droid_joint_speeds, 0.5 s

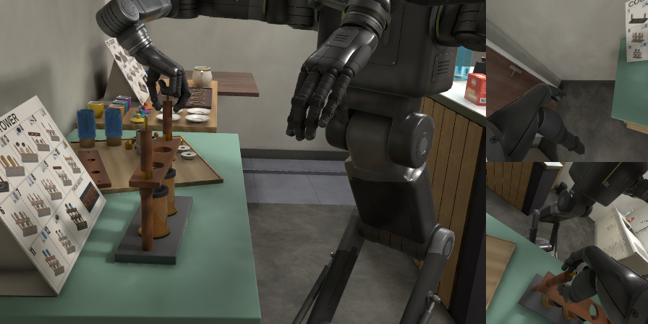R joints 93 62 -99 89 127 -95 -108, 376 -322 256, 0 1 -100, -70 72 1, 27, tips 15 26 124, 23 68 125, 6 68 125, -10 41 66, -22 39 59. L joints 114 49 -110 109 71 -66 66, 512 200 343, 0 0 -100, -100 0 0, 96, tips 15 12 123, 21 -106 124, 4 -106 125, -13 -107 122, -28 -104 102. Torso joints 378. Base. Camera 1139 632 528, -70 -65 -31, -69 72 4

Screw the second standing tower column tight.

[0.00, 0.00, 0.00, -0.01, 0.00, -0.01, -0.01, 0.72, 0.000, 0.000, 0.000, 0.000, 0.000, 0.000, 0.000, 0.000, 0.000, 0.000, 0.000, 0.000, 0.000, 0.000, 0.000, 0.00, 0.00, 0.00, 0.00, 0.00, 0.00, 0.00, 0.00, 0.000, 0.000, 0.000, 0.000, 0.000, 0.000, 0.000, 0.000, 0.000, 0.000, 0.000, 0.000, 0.000, 0.000, 0.000, 0.000, 0.000, 0.000, 0.000]
